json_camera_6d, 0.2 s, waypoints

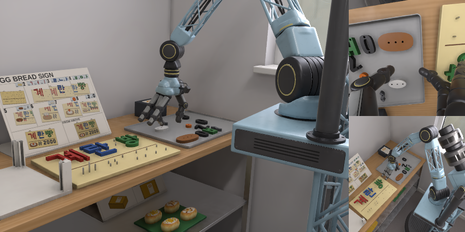R -17 13 1573, -3 97 25, -77 13 -62, 62, tips 0 -44 176, 30 123 159, 0 42 178, -30 123 158. Camera 490, 3 -97 -25
{"arm": {"position": [-0.017, 0.013, 1.573], "rotation": [0.637, 0.211, -0.741, -0.770, 0.134, -0.624], "gripper": 0.062, "thumb": [0.000, -0.044, 0.176], "index": [0.030, 0.123, 0.159], "middle": [0.000, 0.042, 0.178], "ring": [-0.030, 0.123, 0.158]}}

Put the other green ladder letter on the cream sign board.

{"arm": {"position": [0.038, 0.009, 1.600], "rotation": [0.949, 0.105, -0.296, -0.313, 0.228, -0.922], "gripper": 0.062, "thumb": [0.000, -0.044, 0.175], "index": [0.030, 0.125, 0.157], "middle": [0.000, 0.041, 0.178], "ring": [-0.030, 0.125, 0.158]}}
